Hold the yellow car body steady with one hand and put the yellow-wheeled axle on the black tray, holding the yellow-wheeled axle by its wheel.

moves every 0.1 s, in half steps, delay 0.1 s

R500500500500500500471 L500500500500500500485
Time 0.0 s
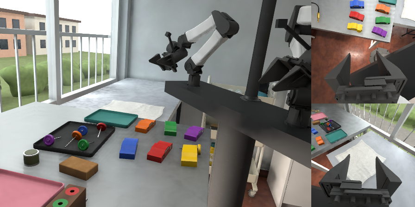C515 R498525567426543448451518585075 L578523414447585502504501600075

R502502497501498498500 L494500494498502499500
R504504491504492498500 L486502486496506495500
R512506479512484496500 L470504473492516490500
R518508466524474497500 L454508457487524484500
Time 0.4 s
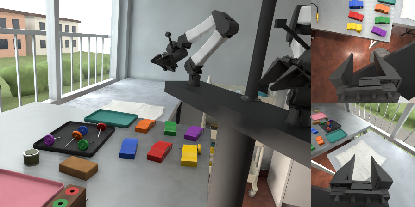C515 R499525566426543448450518585046 L578524415448585504507500600060

R524508456534466499500 L442508440477530480500
R529512449540462500500 L434510430470534480500
R532516444543458500500 L434512430467538481500
R533516443547458502500 L437516432466540480500
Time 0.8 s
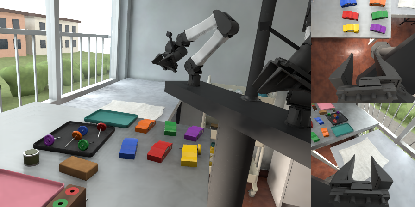C515 R502526560434549443438509578046 L570526411457590510526502597060

R531516446545458504500 L443516441466544480500
R526516450546460507500 L449518447466548480500
R519516453544462505500 L454520453466552480500
R514516454543462507500 L459522456467552481500
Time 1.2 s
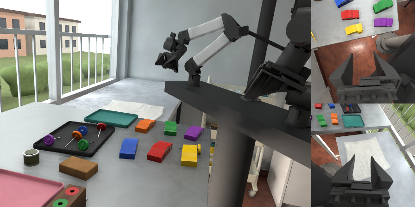C515 R506528550446559440423493563046 L561529404468595507545508589060

R504514457544464510500 L463524461468554479500
R496512459543468514500 L463524466468554479500
R491512460542470516500 L462526467470554480500
R488512456539472517500 L461530469470554480500
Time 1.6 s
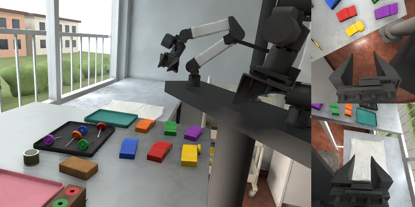C515 R510531541458567439411482541046 L556533401479598503566512574060

R484512456538472518500 L461532469471554478500
R482512455538472518500 L459532468471556478500
R483514453538472518500 L455532470471556478500
R484514451537472520500 L451534470470556480500
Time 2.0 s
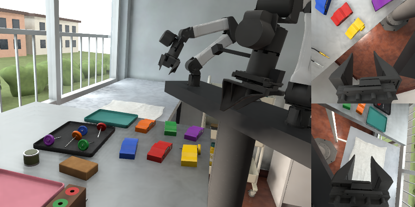C515 R513534532467575443406472518046 L550538398489599497583511555060

R486510450535470523500 L449538471470556480500
R489508447533470527500 L447540475472556481500
R492506444531468530500 L447540475472554481500
R493504438530466534500 L444540475472554481500
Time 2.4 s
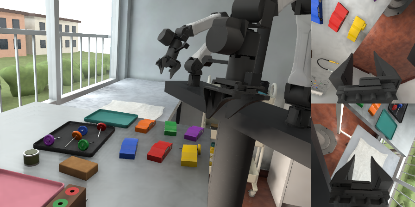C515 R515537523473582449406466494046 L543543396497599488595507531060

R495502435529464536500 L442540476470554480500
R498500431528464538500 L438540478470554480500
R500498428525464538500 L438540481472552481500
R502498425522462539500 L440540482472552481500
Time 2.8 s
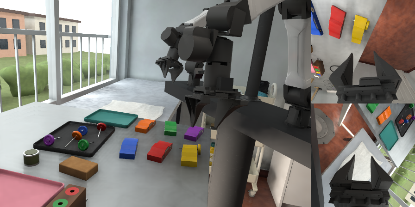C515 R519540513474585455415458469046 L535549395501597477600501507060

R503500423521462540500 L449536483475546483500
R505500420519462539500 L458530484477538487500
R509500417518462541500 L469520485482526491500
R510500413516462542500
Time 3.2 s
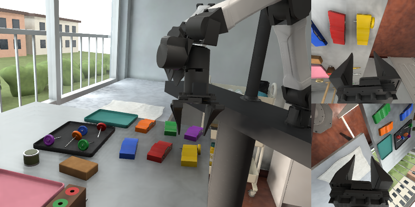C515 R523542503471587459429452448046 L528554394502595467599493487060

R512502407513460542500
R510504401513460542500
R513506398513460542500
R516504393510460543500
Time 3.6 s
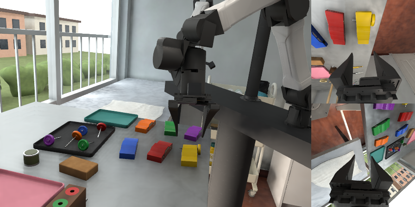C515 R528544490467586460450448431046 L527555393503593464598491484060

R520506391507460543500
R523508390507460543500
R523510390506458545500
R522510387506458545500
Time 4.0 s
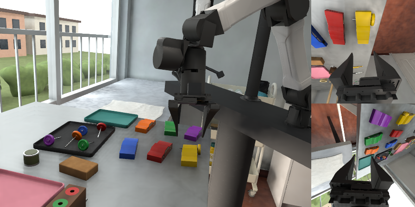C515 R533547476461582458474446420046 L527555393503593464598491484060

R521510385503458545500
R518512382502458544500
R518514382499460545500
R520516383500460543500
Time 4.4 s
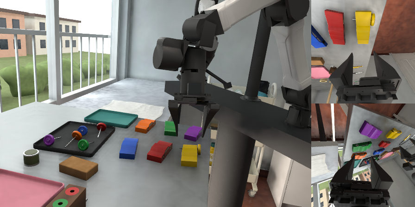C515 R538550460457576452500447415046 L527555393503593464598491484060

R518512397498464539500
R513506415497470534500
R504498440
R497496462498488518500
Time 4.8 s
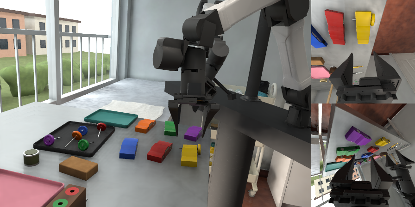C515 R542553447454570445522449417046 L527555393503593464598491484060

hold
R495496482
hold
L498522499498506496500
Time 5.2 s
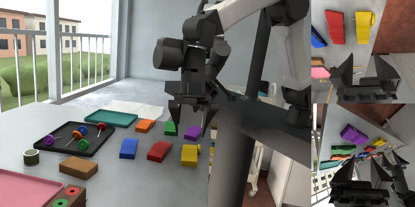C515 R542552445453567443527449418046 L527555393503593464598491484060

L510550507498512492500
L518580509499516487500
L525610509500520486500
L525618502500518486500
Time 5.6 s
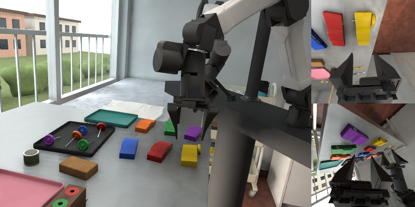C515 R542552445453567443527450418046 L528559394503593464598490481060

L516604491
L502576482498508499500
L493550481
L494534484
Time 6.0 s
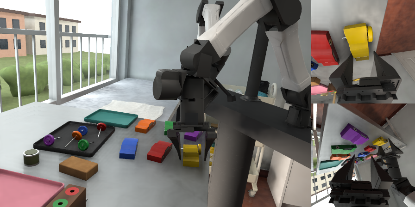C515 R542552445453567443528450418046 L531572394506593465596485475060

hold
L497528486498500503500
hold
L496528488498498503460
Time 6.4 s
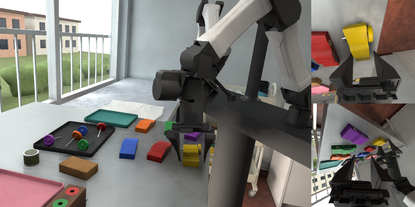C515 R542552445453567443528450418046 L531572394505593465595484473060

L496528488498498503460
L502526489497498501460
L510526492498498496490
L512526493498498496490
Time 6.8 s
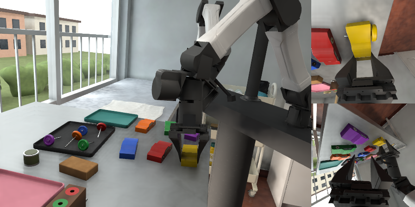C515 R542552445453567443528450418046 L529573393503593464596487474040

L512526493498498496490
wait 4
R495510475500502500500 L510518492500492493500
R493520457502502494500 L512514493501484491500
R488522417501504491500 L513512494506472487500
R487524386499504490500 L518510495510458485500
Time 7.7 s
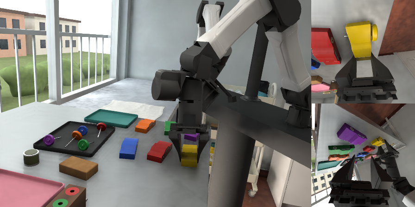C515 R541553441453567442527449418046 L529573393504594465596487475040

R483528364497504486500 L523510494511448483500
R477534357497506486500 L531508497512442479500
R477548372500504486500 L538506501511438476500
R476562395503504488500 L540506505511438473500
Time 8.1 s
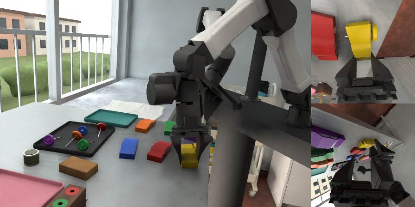C515 R538553419455565439524443421046 L529573391514594470598483494040

R480570432507500493500 L543506507509436472500
R484566463509498497500 L545506508507436471500
R489556488 L546504507506436470500
L546504507504440469500
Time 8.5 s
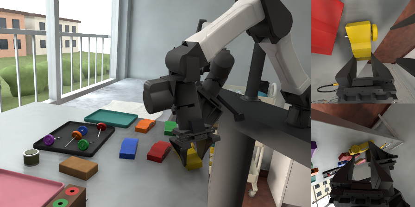C515 R535558406456565438522441422046 L532572391529593477595475520040

L541504508504448472500
L535506509504458476500
L523510506503470485500
L512516501500482493500
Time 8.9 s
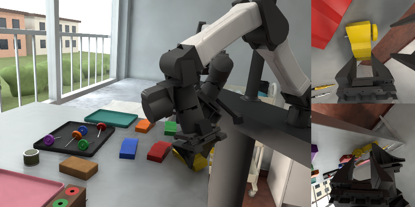C515 R534560406456566439522442422046 L535572390541590485586468539040

L501520496497490498500
L492524490495494504500
L492526490
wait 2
R493540507507496497500
R486562514509494497500
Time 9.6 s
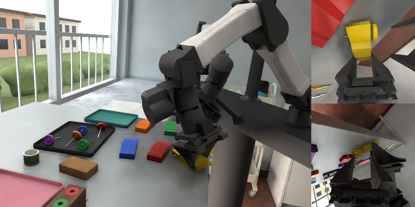C515 R534560406456566439522442422046 L535572390542590486584467543040

R475578517509492494500
R466586516507492493500
R463574502504492493500
R467550485499492494500
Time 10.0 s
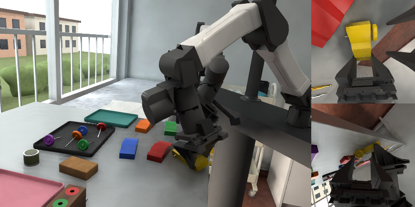C515 R532563406458567439522442422046 L535572390542590486584467543040

R482534481499492497500
R491522482501492498500
R494524491
hold
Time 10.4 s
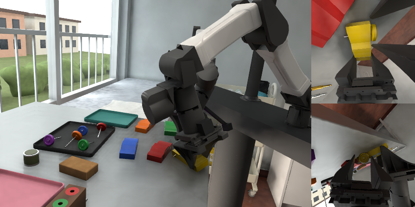C515 R528567405460568438522441422046 L535572390542590486584468543040

hold
R503524495500502500500
R509520487497504501500
R508520484496504502500
R504518483
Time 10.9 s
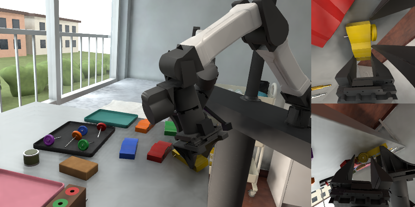C515 R529567405461568438523442422046 L535572390542590486584468543040

hold
R501518484494504501500 L493524493
hold
hold
R501518484493504500480
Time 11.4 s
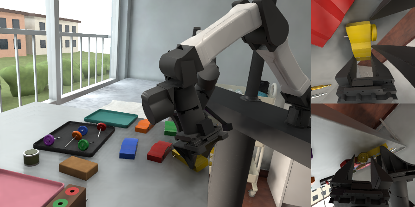C515 R529567405460568438524443421046 L535572390542590486584468543040

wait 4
R501520488496502499496
hold
hold
R518496495496500499500 L487526491496496507500
R535474502496498499500 L478528486493496510500
R547466509 L474530485492494512500
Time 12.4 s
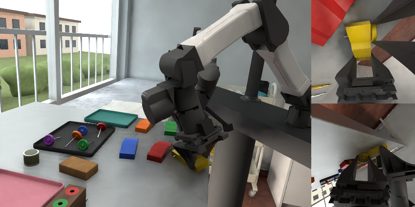C515 R529567404459567438523442422029 L535572390542590485584468544040

R560460518 L472530484
R569456527 L477528487
R568456528 L484528492496496507500
R562454527 L492526494498496503500
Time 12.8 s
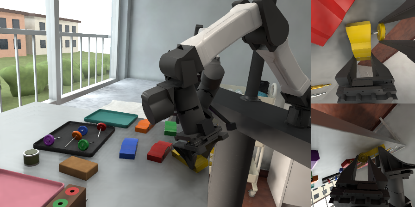C515 R533565406459567438524442422029 L534572389541590485584469544040

R552452523494500498505 L497526498499498502500
R539454517491502499500
R522454510490506501500
R506456502 L495526497
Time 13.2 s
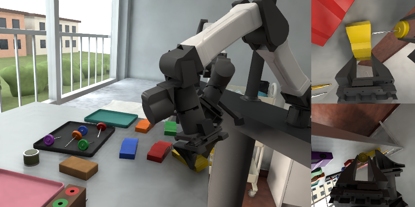C515 R541564411460568439525444421029 L535572389541590485584468544040

R496456495
hold
hold
R493452493490504501500 L498512499499498502500
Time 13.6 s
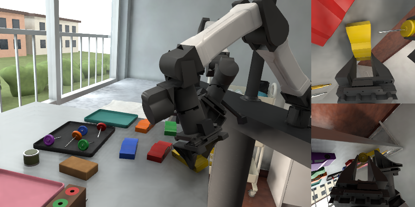C515 R543563412459568439524443421029 L535572389541590485584468544040

R489444495492502502500 L502502501500500500500
R478436507494498501500 L502500501
R467432521499494504500
R446430541504488508500
